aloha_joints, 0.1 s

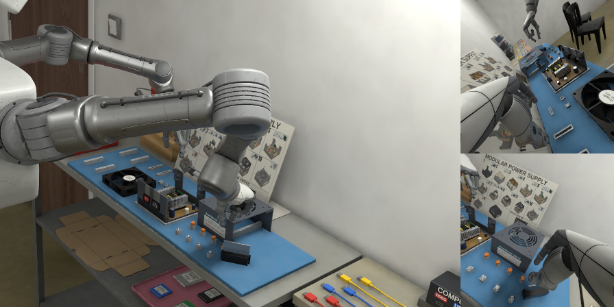R joints 101 79 -125 121 -152 26 -73, 551 -283 123, 7 24 -97, 99 9 9, 8, tips 16 33 134, 17 68 135, 7 47 80, -11 43 71. L joints 78 47 -81 72 125 -57 -63, 716 159 110, 0 0 -100, 2 100 0, 46, tips 12 -8 134, 16 -93 135, 7 -47 80, -11 -44 71. Torso joints 781. Base. Camera -435 -1270 922, 64 65 -41, 74 -67 9
[1.355, 0.815, -1.405, 1.264, 2.180, -0.999, -1.106, 0.44, 0.012, -0.008, 0.134, 0.016, -0.093, 0.135, 0.007, -0.047, 0.080, -0.011, -0.044, 0.071, 1.767, 1.372, -2.188, 2.121, -2.655, 0.452, -1.280, 0.08, 0.016, 0.033, 0.134, 0.017, 0.068, 0.135, 0.007, 0.047, 0.080, -0.011, 0.043, 0.071, 0.781, 0.000, 0.000, 0.000]

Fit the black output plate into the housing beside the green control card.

[1.354, 0.814, -1.405, 1.262, 2.180, -0.999, -1.107, 0.44, 0.011, -0.008, 0.134, 0.017, -0.093, 0.135, 0.007, -0.047, 0.080, -0.011, -0.044, 0.071, 1.787, 1.389, -2.253, 2.023, -2.585, 0.218, -1.475, 0.07, 0.016, 0.033, 0.134, 0.017, 0.068, 0.135, 0.007, 0.047, 0.080, -0.011, 0.043, 0.071, 0.782, 0.000, 0.000, 0.000]
